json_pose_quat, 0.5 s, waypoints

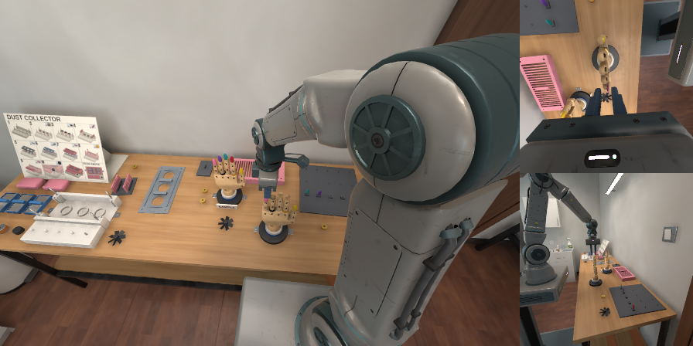R 391 175 261, 0 0 -100, -100 -2 0, 18. Base. Camera 1 159 784, 66 7 -75, 10 -99 0
{"arm": {"position": [0.391, 0.175, 0.261], "rotation": [0.001, -0.715, 0.700, 0.001], "gripper": 0.018}, "base": [0.000, 0.000, 0.000]}

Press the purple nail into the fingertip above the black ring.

{"arm": {"position": [0.453, 0.101, 0.260], "rotation": [0.002, -0.712, 0.703, 0.001]}}
